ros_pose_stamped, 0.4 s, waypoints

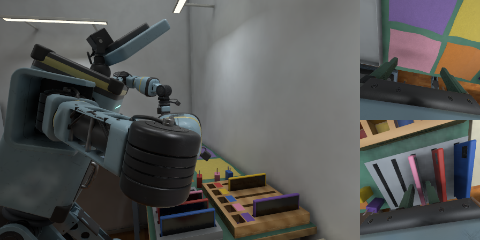R 346 -215 859, 0 0 -100, 1 -100 0, 30. L 387 373 984, 0 0 -100, 0 -100 0, 110. Base. Camera 242 -774 1176, 20 97 -13, 98 -20 -3
right_pose: {position: {x: 0.3458, y: -0.2150, z: 0.8586}, orientation: {x: -1.000, y: -0.007, z: -0.001, w: 0.001}}
right_gripper: {position: 0.0297}
left_pose: {position: {x: 0.3872, y: 0.3729, z: 0.9835}, orientation: {x: -1.000, y: 0.000, z: 0.000, w: 0.000}}
left_gripper: {position: 0.1100}
base: {forward: 0.0000, left: 0.0000, turn_left: 0.000}

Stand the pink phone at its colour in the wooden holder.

right_pose: {position: {x: 0.3458, y: -0.2150, z: 0.8566}, orientation: {x: -1.000, y: -0.006, z: -0.001, w: 0.002}}
right_gripper: {position: 0.0247}
base: {forward: -0.0001, left: -0.0001, turn_left: 0.000}
